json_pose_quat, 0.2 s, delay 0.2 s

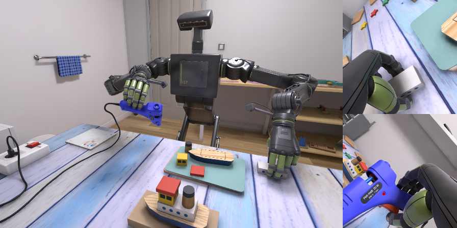R 604 -63 197, 68 10 -73, 59 53 62, 44, tips 15 13 124, 21 71 126, 4 73 125, -12 76 121, -27 69 109. L 523 369 17, 1 -1 -100, -100 4 -1, 44, tips 15 -17 124, 23 -76 125, 6 -76 126, -10 -40 66, -21 -39 60. Base. Camera 1061 222 370, -88 -32 -34, -34 94 0
{"right": {"position": [0.604, -0.063, 0.197], "rotation": [0.298, 0.436, 0.821, 0.217], "gripper": 0.044, "thumb": [0.015, 0.013, 0.124], "index": [0.021, 0.071, 0.126], "middle": [0.004, 0.073, 0.125], "ring": [-0.012, 0.076, 0.121], "little": [-0.027, 0.069, 0.109]}, "left": {"position": [0.523, 0.369, 0.017], "rotation": [0.000, -0.693, 0.721, -0.004], "gripper": 0.044, "thumb": [0.015, -0.017, 0.124], "index": [0.023, -0.076, 0.125], "middle": [0.006, -0.076, 0.126], "ring": [-0.010, -0.040, 0.066], "little": [-0.021, -0.039, 0.060]}, "base": [0.000, 0.000, 0.000]}

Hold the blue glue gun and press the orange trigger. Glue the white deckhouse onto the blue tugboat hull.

{"right": {"gripper": 0.030, "thumb": [0.015, 0.029, 0.122], "index": [0.021, 0.065, 0.124], "middle": [0.004, 0.068, 0.124], "ring": [-0.013, 0.074, 0.121], "little": [-0.028, 0.069, 0.109]}, "left": {"gripper": 0.033, "thumb": [0.015, -0.020, 0.124], "index": [0.023, -0.069, 0.125], "middle": [0.006, -0.069, 0.126]}}
